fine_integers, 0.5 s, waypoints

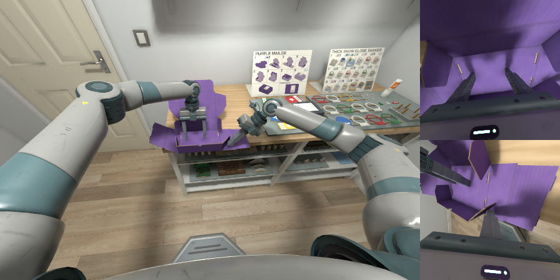R 579 -160 836, 0 59 -81, -1 -81 -59, 0. L 656 21 817, -24 0 -97, -1 -100 0, 88. Base. Head -6 49. Camera 128 -9 1389, 66 -6 -75, -10 -100 0
57921,-15951,83636,-25124,59,71,0,65598,2074,81708,-31169,149,3855,8782,0,0,0,-978,8513

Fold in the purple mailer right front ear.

60118,-9433,83289,-25140,96,1,0,65615,2195,80019,-31208,154,3856,8793,12,1,-3,-950,8503
